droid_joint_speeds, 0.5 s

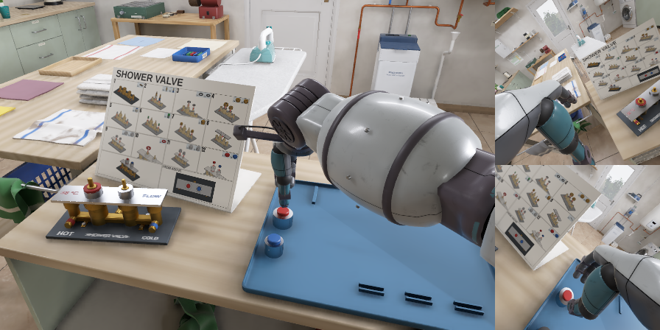R joints 145 58 -104 105 74 -62 46, 815 -273 100, 0 0 -100, 99 11 0, 49, tips 21 24 153, 34 93 155, 9 93 155. L joints 132 67 -57 113 80 -98 42, 673 349 314, 0 0 -100, -100 0 0, 119, tips 21 14 152, 30 -130 154, 6 -130 154. Torso joints 274. Camera 165 -341 547, 84 19 -51, 22 -98 -1

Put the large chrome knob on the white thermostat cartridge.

[-0.12, 0.01, -0.08, 0.04, -0.17, 0.13, 0.11, 0.59, 0.000, 0.000, 0.000, 0.000, 0.000, 0.000, 0.000, 0.000, 0.000, 0.01, 0.00, 0.00, 0.00, 0.00, -0.01, 0.00, 0.00, 0.000, 0.000, 0.000, 0.000, 0.000, 0.000, 0.000, 0.000, 0.000, -0.004]
